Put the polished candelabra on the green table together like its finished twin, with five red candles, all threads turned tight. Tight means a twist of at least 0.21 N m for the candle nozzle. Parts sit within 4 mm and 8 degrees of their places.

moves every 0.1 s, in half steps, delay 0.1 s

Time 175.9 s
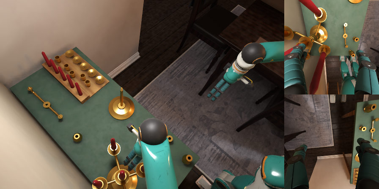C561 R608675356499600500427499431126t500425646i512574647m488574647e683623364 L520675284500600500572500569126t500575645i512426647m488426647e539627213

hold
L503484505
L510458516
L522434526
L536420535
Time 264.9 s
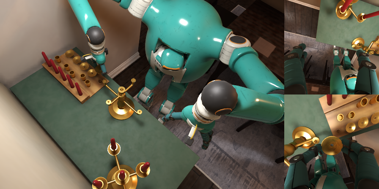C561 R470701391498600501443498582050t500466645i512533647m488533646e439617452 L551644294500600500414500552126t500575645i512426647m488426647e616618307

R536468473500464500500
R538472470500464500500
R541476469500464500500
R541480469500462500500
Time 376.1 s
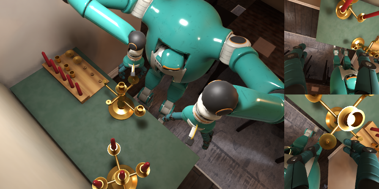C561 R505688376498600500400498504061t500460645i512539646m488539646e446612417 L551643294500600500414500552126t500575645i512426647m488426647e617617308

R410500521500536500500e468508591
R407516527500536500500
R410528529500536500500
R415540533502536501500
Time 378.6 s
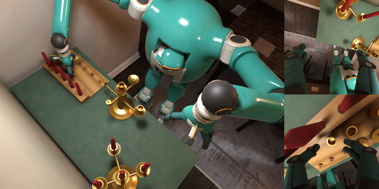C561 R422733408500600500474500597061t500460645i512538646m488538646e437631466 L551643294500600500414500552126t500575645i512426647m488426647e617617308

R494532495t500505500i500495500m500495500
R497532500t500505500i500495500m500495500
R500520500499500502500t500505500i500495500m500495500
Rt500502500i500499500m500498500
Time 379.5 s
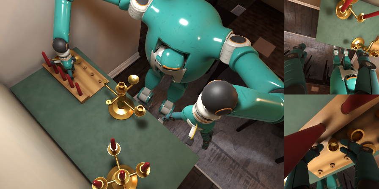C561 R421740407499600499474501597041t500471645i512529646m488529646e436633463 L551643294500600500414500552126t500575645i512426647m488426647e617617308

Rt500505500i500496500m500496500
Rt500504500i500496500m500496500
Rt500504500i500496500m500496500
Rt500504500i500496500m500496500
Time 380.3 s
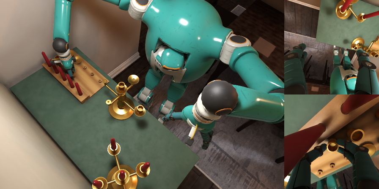C561 R421740407499600499474501597023t500481646i512520646m488521647e436633463 L551643294500600500414500552126t500575645i512426647m488426647e617617308

Rt500507497i500495498m500494498
Rt500510496i500492497m500490497
Rm500492498
R500498500i500492498m500492498
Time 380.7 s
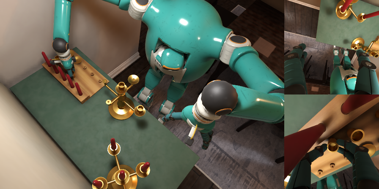C561 R421740407499600499474501597021t500482645i512520646m488520646e436633463 L551643294500600500414500552126t500575645i512426647m488426647e617617308

R500484500t500510497m500492498
R500470500t500510496m500491498
R500466500503502500500t500511496
R502470501i500491497m500490497
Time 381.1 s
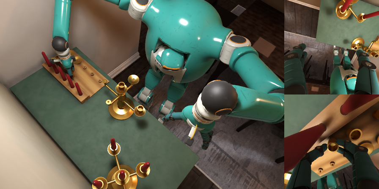C561 R421736407499600500474500597020t500482645i512520646m488520646e437631465 L551643294500600500414500552126t500575645i512426647m488426647e617617308

R500480500t500511496
hold
hold
hold
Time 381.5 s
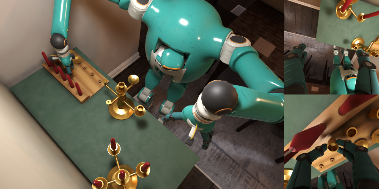C561 R421732407500600501475499597020t500482645i512519646m488520646e437630466 L551643294500600500414500552126t500575645i512426647m488426647e617617308

R500500500500494500500
R500498500500486500500
R503496500500476500500
R506494500498470499500
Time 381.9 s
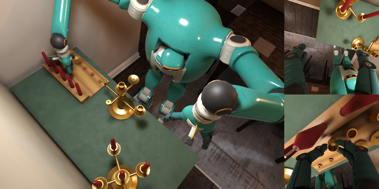C561 R421732407499600501465499594020t500482645i512519646m488520646e437630466 L551643294500600500414500552126t500575645i512426647m488426647e617617308

R506492500498466499500
R508490499500462500500
R513488497500462500500
R515484497500462500500
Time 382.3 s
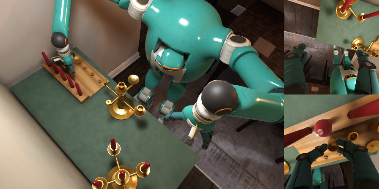C561 R423730407500600500441500581020t500482645i512519646m488520646e438630467 L551643294500600500414500552126t500575645i512426647m488426647e617617308

R517482496500462500500
R521482494500464500500
R525480492500464500500
R526476491500462500500
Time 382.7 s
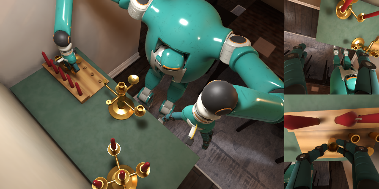C561 R427727406499600500423499564020t500482645i512519646m488520646e438629469 L551643294500600500414500552126t500575645i512426647m488426647e617617308

R529476490500462500500
R532474490500464500500
R534472487500464500500
R536472485501462498500
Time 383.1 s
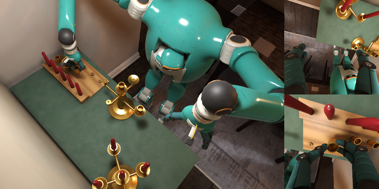C561 R434720403499600500407499536020t500482645i512519646m488520646e439627470 L551643294500600500414500552126t500575645i512426647m488426647e617617308

R538472485500462497500
R541470485498462499500
R543468483500464500500
R544466479500464500500e500488484
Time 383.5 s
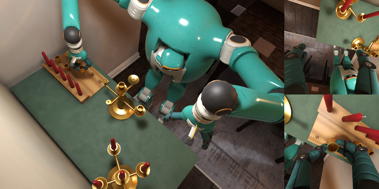C561 R443714400499600499400499508020t500482645i512519646m488520646e439626469 L551643294500600500414500552126t500575645i512426647m488426647e617617308

R546468479500462500500
R548466477500462500500
R549466479501464498500
R549468479501462498500
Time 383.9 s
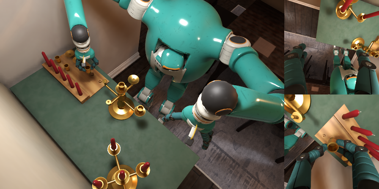C561 R454706395499600499402499480020t500482645i512519646m488520646e439624465 L551643294500600500414500552126t500575645i512426647m488426647e617617308

R551466477500462500500
R552466476500464500500
R553468477500464500500
R553468477500462500500
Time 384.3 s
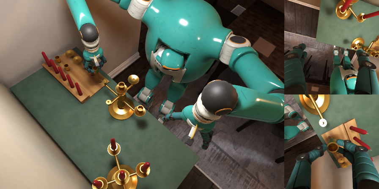C561 R465699390499600499412499453020t500482645i512519646m488520646e438622457 L551643294500600500414500552126t500575645i512426647m488426647e617617308

R553468474500462497500e502482454
R555470475501462498500e502476454
R553472477500464500500
R552474478500464500500
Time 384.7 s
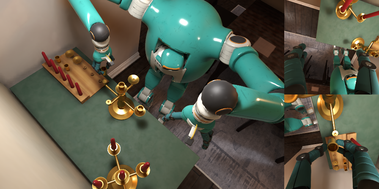C561 R476693385499600499427499432020t500482645i512519646m488520646e438619450 L551643294500600500414500552126t500575645i512426647m488426647e617617308

R553472477498462499500
R554474480500462500500
R552476481500464500500
R549480481501464498500
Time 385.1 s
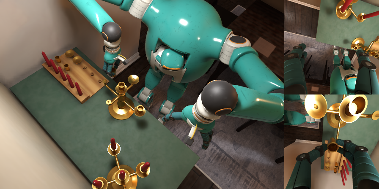C561 R489687380499600499451498413020t500482645i512519646m488520646e440615436 L551643294500600500414500552126t500575645i512426647m488426647e617617308

R548482483501462498500
R550482484498462499500e519484453
R547486487498462499500e519482459
R545490490500464500500
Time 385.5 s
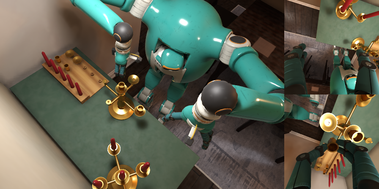C561 R500683377500600499479499402020t500482645i512519646m488520646e443612425 L551643294500600500414500552126t500575645i512426647m488426647e617617308

R539492494500464500500
R534496497500464500500
R523500498500472500500
R513502500501480498500
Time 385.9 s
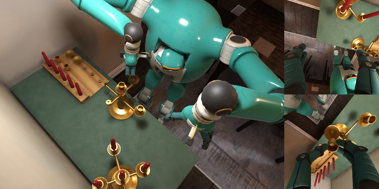C561 R507682376500600499504499400020t500482645i512519646m488520646e446611418 L551643294500600500414500552126t500575645i512426647m488426647e617617308

hold
R500500500498496499500
hold
hold
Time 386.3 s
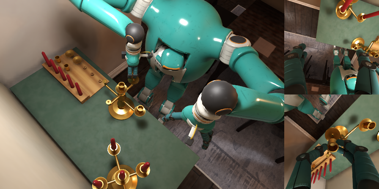C561 R508683376501600498509498400020t500482645i512519646m488520646e446612418 L551643294500600500414500552126t500575645i512426647m488426647e617617308

hold
R504502501
R507504501
R510506501
R510506501
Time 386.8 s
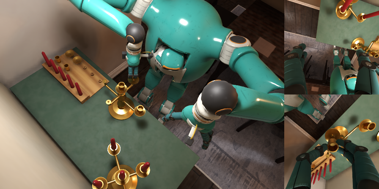C561 R509683376501600498509498400020t500482645i512519646m488520646e446612417 L551643294500600500414500552126t500575645i512426647m488426647e617617308

R510506501
R510506501
R507506501
R503508500
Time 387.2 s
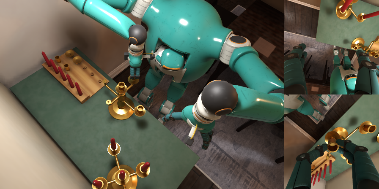C561 R511685376501600498509498400020t500482645i512519646m488520646e447612414 L551643294500600500414500552126t500575645i512426647m488426647e617617308

R500510500
R500512500
R500512500m500489496
R500512500
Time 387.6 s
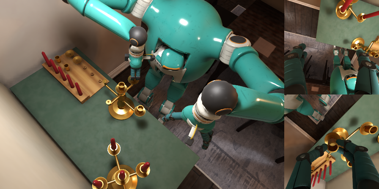C561 R511687376501600498509498400020t500482645i512519646m488520646e447614413 L551643294500600500414500552126t500575645i512426647m488426647e617617308

R500508500
R500504500
hold
R500500500
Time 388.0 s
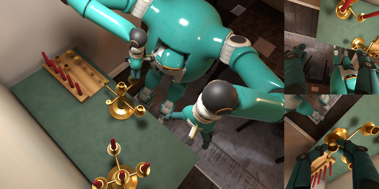C561 R511688376501600498509498400020t500482645i512519646m488519646e447614413 L551643294500600500414500552126t500575645i512426647m488426647e617617308

hold
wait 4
R500500500500544500500
R500500500500586500500
R500500500500600500500e506484502
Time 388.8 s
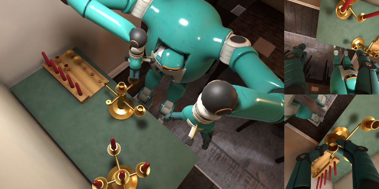C561 R512688376500600498477499403020t500482645i512519646m488519646e447613413 L551643294500600500414500552126t500575645i512426647m488426647e617617308

R500500500500602500500
R500500500500602500500e509480502
R498500499500602500500
R498500499500602500500e507480504
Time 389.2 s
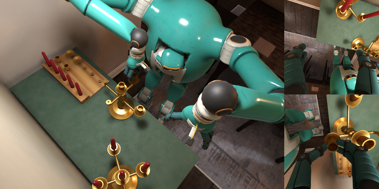C561 R512688376500600499416499445020t500482645i512519646m488519646e449610413 L551643294500600500414500552126t500575645i512426647m488426647e617617308

R498500499498602499500
R498500499500604500500e507480504
R497500500501604498500
R497500500500602500500
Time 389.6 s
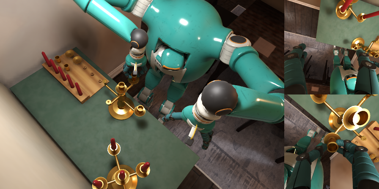C561 R512688375500600499402501520020t500482645i512519646m488519646e451606413 L551644294500600500414500552126t500575645i512426647m488426647e617617308

R497500500500602500500e510480503
R497500500500602500500i500493498m500491497
R497500500500602500500e512480505
R496500502500602500500
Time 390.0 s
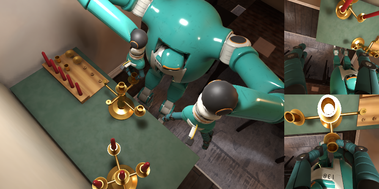C561 R512688375500600498443501582020t500481645i512519646m488519646e453602414 L551643294500600500414500552126t500575645i512426647m488426647e617617308

R497500503500602500500e512480505
R497500503500602500500
R497500503501602498500e515480504
R497500503501602498500
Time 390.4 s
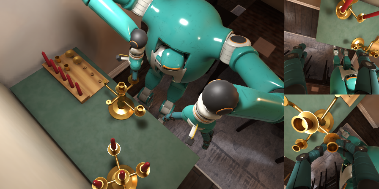C561 R511688375500600498516501599020t500481645i512519646m488519646e456598415 L551643294500600500414500552126t500575645i512426647m488426647e617617308

R497498503500602500500
R497498503500602500500e518474507
R499500504501602498500
R499500504501602498500
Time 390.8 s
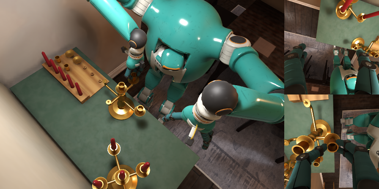C561 R511688375500600498580501559020t500482645i512519646m488519646e459593416 L551643294500600500414500552126t500575645i512426647m488426647e617617308

R499500504501602498500e522474505
R499498504500602500500
R500498503500596500500
R500500503500560500500
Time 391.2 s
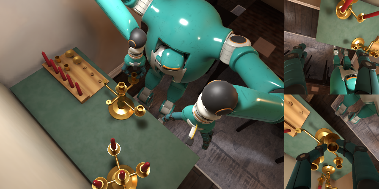C561 R511688376500600498599500488020t500482645i512519646m488519646e464588417 L551643294500600500414500552126t500575645i512426647m488426647e617617308

hold
hold
hold
R500498503500496500500t500506498i500496499m500495498
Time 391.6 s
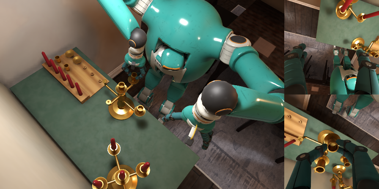C561 R511688376500600498598500480020t500482645i512519646m488519646e464587417 L551643294500600500414500552126t500575645i512426647m488426647e617617308

R499500502500486500500t500501500i500499500m500499500
R500500500500450500500t500498500i500501500m500501500
R500500500500414500500t500497500i500502500m500503500
R500500500500396500500i500503500
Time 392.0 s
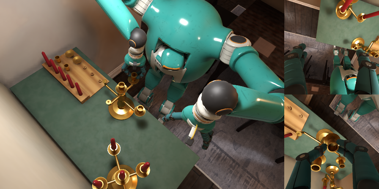C561 R511688376500600498599500515025t500479645i512521646m488522647e461590417 L551643294500600500414500552126t500575645i512426647m488426647e617617308

R501500498500392500500i500502500e483522496
R501500496499392502500m500499500
R503500497499394502500t500498500m500499500
R501500498502394501500
